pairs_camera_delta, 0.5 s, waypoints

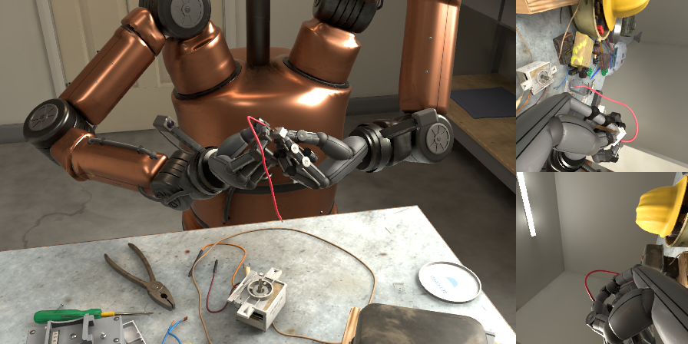R 16 -54 636, 69 -63 -35, 10 56 -82, 0, tips 16 32 90, 16 43 91, 6 38 53, -8 37 46. L 35 -38 646, -81 -45 -38, 41 -89 18, 0, tips 12 -34 104, 20 -43 105, 4 -43 105, -8 -36 47. Camera 519, 0 -86 -51

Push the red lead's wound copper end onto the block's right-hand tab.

R: position x=+4 y=+3 z=+2 rotation rx=+0.2 ry=-0.3 rz=+0.1 grip=+1 thumb thumb_x=+0 thumb_y=+10 thumb_z=-6 index index_x=+1 index_y=-8 index_z=-6 middle middle_x=+0 middle_y=+0 middle_z=+1 ring ring_x=+0 ring_y=+0 ring_z=+0 | L: position x=-1 y=+0 z=+0 rotation rx=-0.3 ry=+0.2 rz=+0.3 thumb thumb_x=+1 thumb_y=-9 thumb_z=-3 index index_x=-2 index_y=+5 index_z=-2 middle middle_x=+0 middle_y=+4 middle_z=-2 ring ring_x=+0 ring_y=+0 ring_z=+0
